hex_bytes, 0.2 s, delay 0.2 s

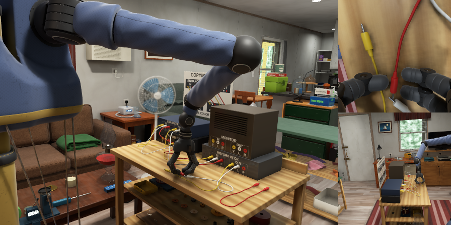R 76 512 1200, -5 100 -3, 88 6 47, 18, tips 0 -21 159, 15 19 160, -15 20 160. Base. Camera 1319, 1 18 98, 100 -3 0

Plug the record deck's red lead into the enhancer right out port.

7FE805803800800800F8680081A7FA8007D67FF8007D77FD800800800
